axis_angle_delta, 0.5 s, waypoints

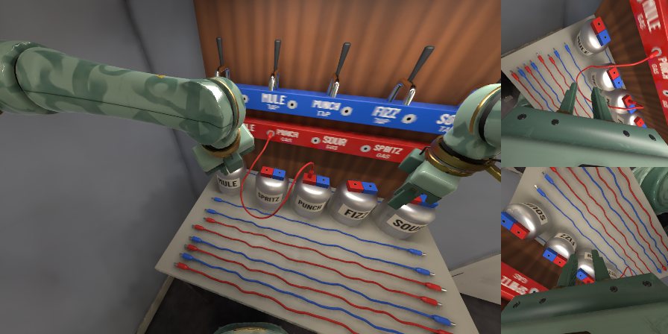R 348 -334 310, 11 -2 -99, -65 75 -9, 27. L 439 42 326, 42 -3 -91, 46 -85 24, 27. Base. Camera 135 -2 616, 72 -1 -69, -2 -100 0

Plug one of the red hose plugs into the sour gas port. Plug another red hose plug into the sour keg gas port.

right position: -6.6 -8.2 -8.1; rotation: -0.65 0.59 0.48 26.8
left position: -4.3 4.2 -7.6; rotation: 0.38 0.28 0.88 26.3
base: 0.0 0.0 0.0
